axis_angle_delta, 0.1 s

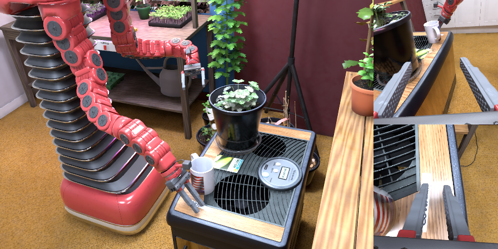R 695 -373 578, 63 -9 -77, -15 -99 0, 24. L 456 162 737, 40 -89 -23, -92 -39 -10, 80. Camera 1084 -1147 1499, -38 74 -56, 91 41 -8

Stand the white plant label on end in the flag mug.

right position: -0.4 0.0 -0.4; rotation: -0.58 -0.73 -0.35 0.3
left position: 0.0 0.0 0.0; rotation: -0.12 0.01 -0.99 0.1
